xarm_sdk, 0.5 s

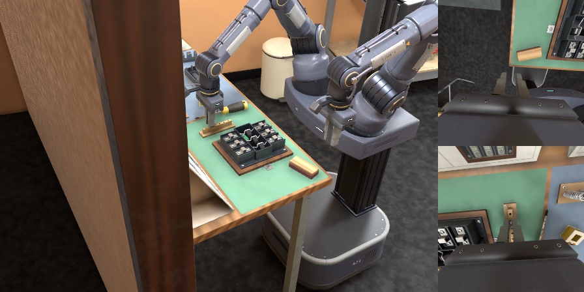R 540 -92 909, 0 0 -100, 1 -100 0, 8. L 341 289 1027, 0 0 -100, -1 -100 0, 20. Base. Camera 1146 1092 1915, -36 -67 -64, -88 48 0
right.set_servo_cartesian([539.7, -92.3, 908.9, -179.9, 0.0, 0.5])
right.set_gripper_position(59)
left.set_servo_cartesian([340.7, 288.9, 1026.8, 179.8, 0.1, -0.4])
left.set_gripper_position(155)
base.move(0.0, 0.0, 0.0)

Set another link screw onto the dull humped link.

right.set_servo_cartesian([503.1, -47.8, 963.5, -179.9, 0.0, 0.5])
right.set_gripper_position(0)
left.set_servo_cartesian([340.3, 289.0, 1026.9, 179.8, 0.0, -0.4])
